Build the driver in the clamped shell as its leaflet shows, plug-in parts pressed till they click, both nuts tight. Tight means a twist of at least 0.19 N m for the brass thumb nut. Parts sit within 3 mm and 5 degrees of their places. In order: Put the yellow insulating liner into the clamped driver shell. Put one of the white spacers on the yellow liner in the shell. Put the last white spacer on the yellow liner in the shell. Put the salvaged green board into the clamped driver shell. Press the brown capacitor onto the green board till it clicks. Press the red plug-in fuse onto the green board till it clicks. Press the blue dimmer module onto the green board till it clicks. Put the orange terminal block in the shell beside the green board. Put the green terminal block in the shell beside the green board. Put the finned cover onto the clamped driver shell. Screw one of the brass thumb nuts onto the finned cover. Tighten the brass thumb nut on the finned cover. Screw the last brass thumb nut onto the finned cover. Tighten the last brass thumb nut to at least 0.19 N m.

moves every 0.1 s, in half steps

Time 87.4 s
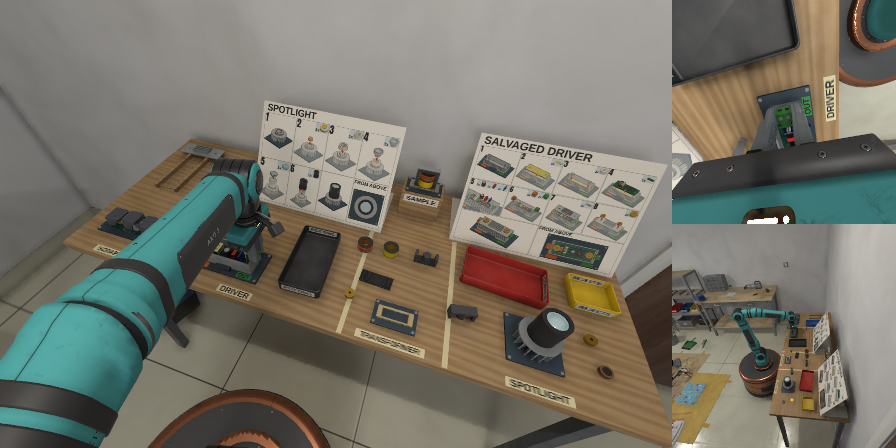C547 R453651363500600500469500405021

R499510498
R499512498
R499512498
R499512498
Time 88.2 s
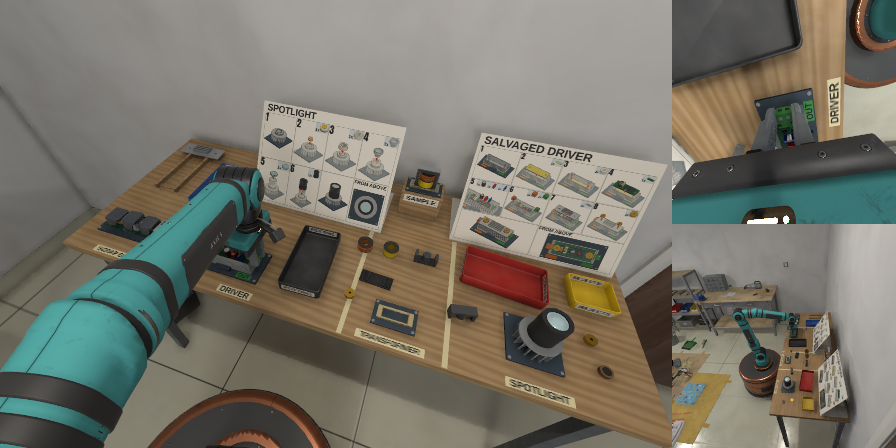C547 R453656363500600500469500405021

R499508498
hold
R499500498
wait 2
R499498498502500499510
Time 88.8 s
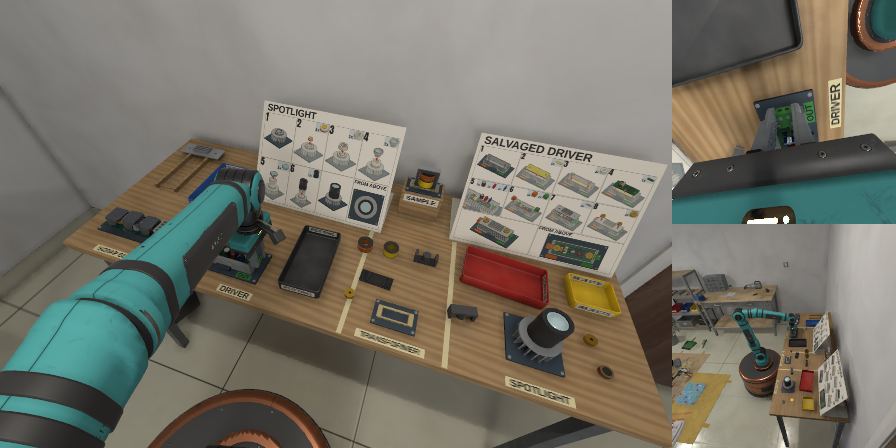C547 R453656363500600500469500405021

R499498498502500499508
R499498498
hold
hold
hold
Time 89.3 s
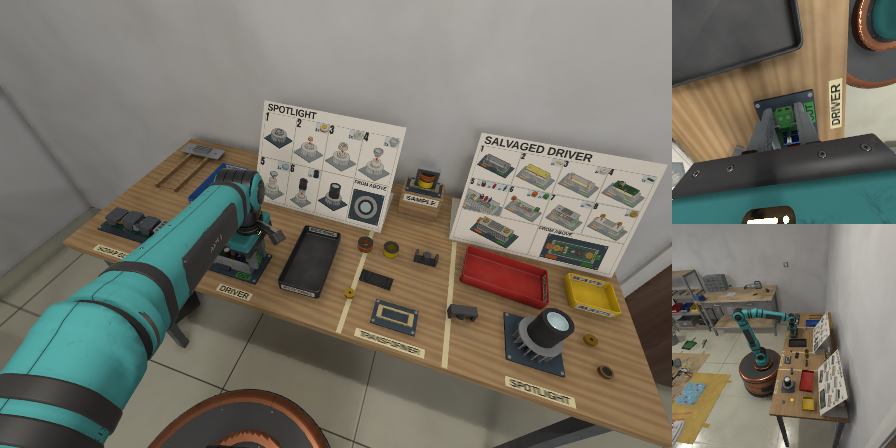C547 R453657363500600500469500405029

R499468498
R498440501
R492416513
R480420530500500500511
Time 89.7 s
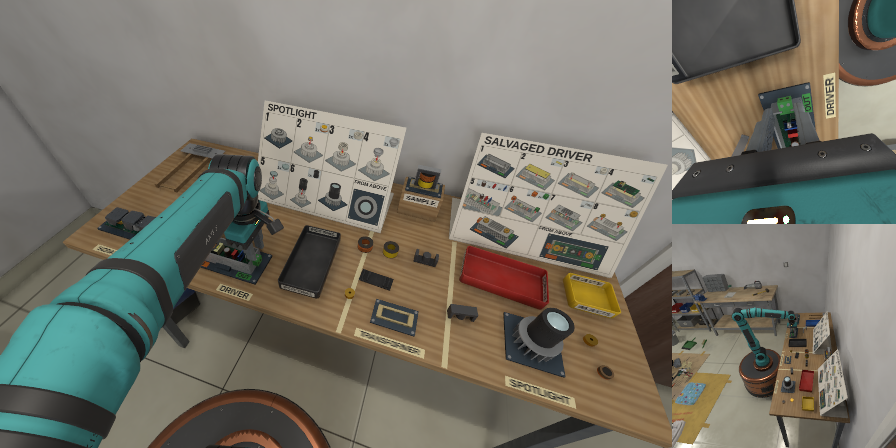C547 R452647364500600501469501405029

R463434561
R447452589
R430470618
R419484636
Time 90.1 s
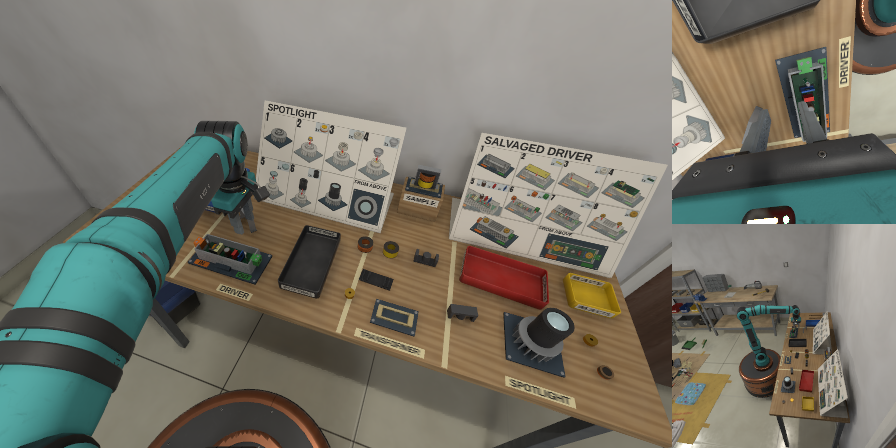C547 R443639381500600500469500405040

R412492647
R411494652
R411494652
R411492652
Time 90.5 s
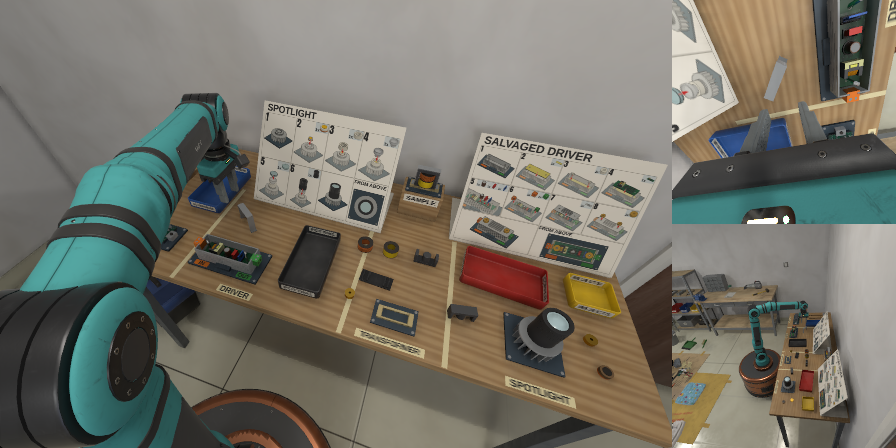C547 R427638407501600500469500405040

R411492650
R411492650
R411492650501500502500
R411494652
